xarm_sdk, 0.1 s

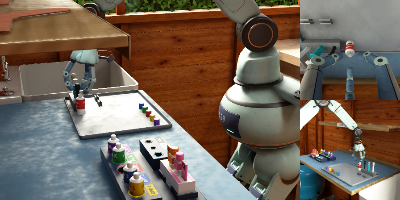R 552 -155 101, 23 1 -97, 47 87 12, 42, tips 0 -29 146, 25 14 146, -25 14 146. Base. Camera 718 1226 512, -27 -91 -32, -96 29 -1
arm.set_servo_cartesian([552.3, -155.1, 101.1, 173.2, 11.3, 150.3])
arm.set_gripper_position(249)
arm.move_thumb(0.0, -28.7, 146.2)
arm.move_index(25.2, 14.2, 146.5)
arm.move_middle(-24.9, 14.4, 146.1)
base.move(0.0, 0.0, 0.0)

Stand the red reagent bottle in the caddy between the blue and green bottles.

arm.set_servo_cartesian([552.4, -155.1, 79.7, 173.2, 11.3, 150.3])
arm.set_gripper_position(251)
arm.move_thumb(0.0, -28.8, 146.2)
arm.move_index(25.3, 14.4, 146.4)
arm.move_middle(-25.0, 14.6, 146.0)
base.move(-0.1, -0.1, 0.0)
